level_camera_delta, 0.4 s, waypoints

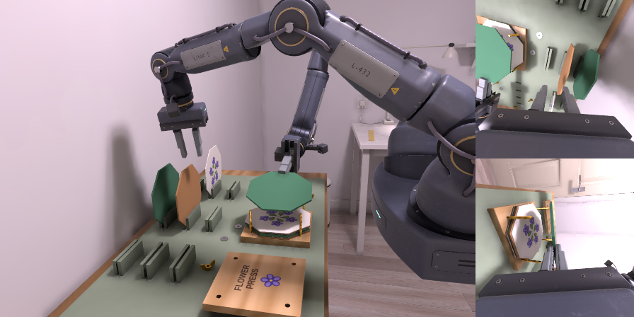R 109 297 864, -36 23 -90, -3 -97 -24, 4. L -128 217 826, 10 97 20, -99 8 10, 30. Base. Camera 1252, -1 28 96, 100 5 0

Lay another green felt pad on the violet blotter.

R500504497497503498496 L480512508494516510500 B500500500
